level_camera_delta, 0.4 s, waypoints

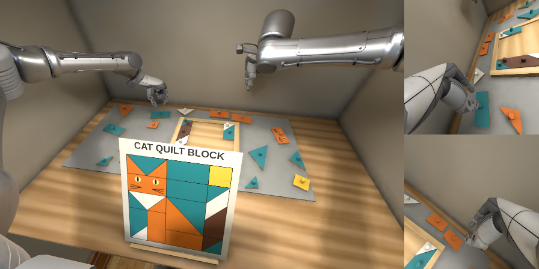R 177 325 595, -1 100 0, 5 0 100, 11, tips 15 31 134, 16 70 136, 7 47 80, -11 43 71. L -199 454 652, -1 100 0, -87 -1 -49, 11, tips 15 -32 134, 17 -70 136, 7 -47 80, -11 -43 71. Base. Camera 543, 0 71 70, 100 0 0

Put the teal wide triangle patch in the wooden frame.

R496500501500500499499t500500500i500500500m500500500r500500500 L496502501500500499501t500500500i500500500m500500500r500500499 B498554501
